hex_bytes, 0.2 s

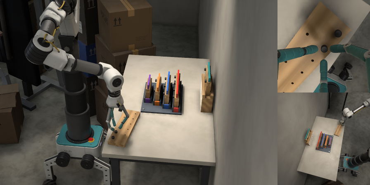R -116 1316 1592, 0 100 0, -99 0 12, 26, tips 0 -20 200, 17 10 200, -17 10 200. Base. Camera 1381, 0 57 82, 100 0 0

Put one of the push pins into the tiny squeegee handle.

7FE804802800800800D8C800800800800800800800800800800800800
